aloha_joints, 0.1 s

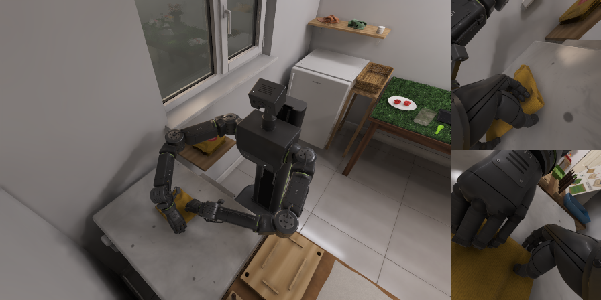R joints 92 31 -98 73 -67 63 134, 586 -113 869, -3 -17 -99, 16 97 -17, 35, tips 13 16 104, 18 63 105, 3 64 105, -11 64 103, -23 66 92. L joints 78 19 -85 88 100 -48 -30, 488 -102 868, 0 -18 -98, 0 98 -18, 35, tips 13 -16 105, 18 -63 106, 3 -63 105, -11 -64 102, -23 -66 92. Torso joints 626. Base. Camera 791 364 1843, -52 -45 -72, -63 77 -3
[1.367, 0.339, -1.480, 1.544, 1.746, -0.833, -0.518, 0.43, 0.013, -0.016, 0.105, 0.018, -0.063, 0.106, 0.003, -0.063, 0.105, -0.011, -0.064, 0.102, -0.023, -0.066, 0.092, 1.608, 0.549, -1.717, 1.266, -1.170, 1.108, 2.347, 0.43, 0.013, 0.016, 0.104, 0.018, 0.063, 0.105, 0.003, 0.064, 0.105, -0.011, 0.064, 0.103, -0.023, 0.066, 0.092, 0.626, 0.000, 0.000, 0.000]

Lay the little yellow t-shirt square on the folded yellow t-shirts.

[1.362, 0.338, -1.482, 1.541, 1.744, -0.830, -0.522, 0.44, 0.013, -0.015, 0.105, 0.018, -0.063, 0.106, 0.003, -0.062, 0.105, -0.011, -0.065, 0.102, -0.023, -0.066, 0.092, 1.602, 0.548, -1.718, 1.264, -1.171, 1.103, 2.344, 0.43, 0.013, 0.016, 0.104, 0.018, 0.063, 0.105, 0.003, 0.063, 0.105, -0.011, 0.064, 0.103, -0.023, 0.066, 0.092, 0.625, 0.000, 0.000, 0.000]
